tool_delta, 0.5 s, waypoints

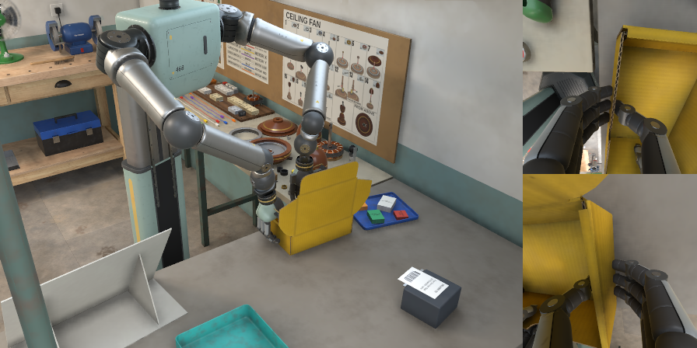R 46 1002 1401, 20 98 10, -84 22 -50, 19, tips 0 -26 144, 23 11 145, 0 11 146, -23 11 146. L 140 977 1542, -1 100 -1, 51 -1 -86, 0, tips 0 11 144, 23 -4 146, 0 -4 146, -23 -4 145. Base. Camera 1834, 0 48 87, 100 0 0

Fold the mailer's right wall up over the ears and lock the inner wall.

R500499504496499500485t500512497i500495498m500493498r500494498 L500500499500500500500t500488495i500510495m500504498r500508496 B500500500
